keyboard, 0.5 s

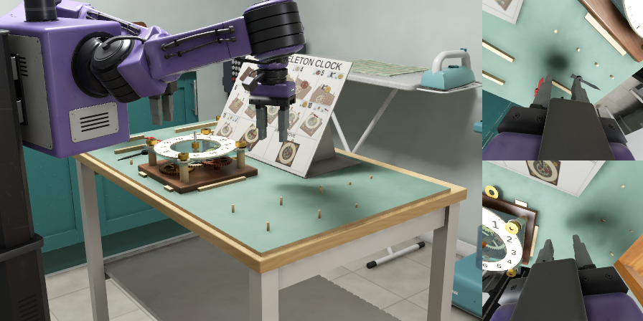R 63 370 1372, 0 100 0, 90 0 -43, 40. L -229 400 1687, 1 100 0, -50 0 -87, 40. Base. Camera 501, -1 30 95, 100 2 0

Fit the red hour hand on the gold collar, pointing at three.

L> a38 f30 w76 q8
